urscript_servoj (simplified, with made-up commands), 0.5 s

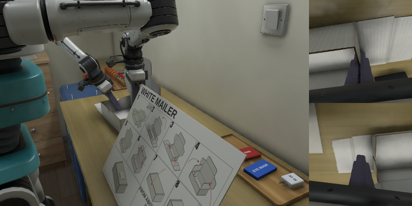R joints 92 17 -110 94 -89 71 -85, 438 -46 112, 0 0 -100, 32 95 0, 0. L joints 79 48 -119 109 35 -51 85, 491 224 19, 47 -3 -88, 7 100 0, 2. Torso joints 398. Base. Camera 16 -793 494, 52 77 -38, 82 -57 -3
right: servoj([1.6135, 0.3034, -1.9149, 1.6448, -1.5526, 1.2414, -1.4875])
right: rq_move(255)
left: servoj([1.3791, 0.8443, -2.0754, 1.9050, 0.6109, -0.8839, 1.4768])
left: rq_move(250)
set_torso([0.398])
set_base([0.000, 0.000, 0.0000])

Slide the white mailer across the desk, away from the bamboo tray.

right: rq_move(254)
left: servoj([1.3780, 0.8422, -2.0760, 1.9023, 0.6112, -0.8848, 1.4772])
left: rq_move(255)
set_base([0.000, 0.000, 0.0533])
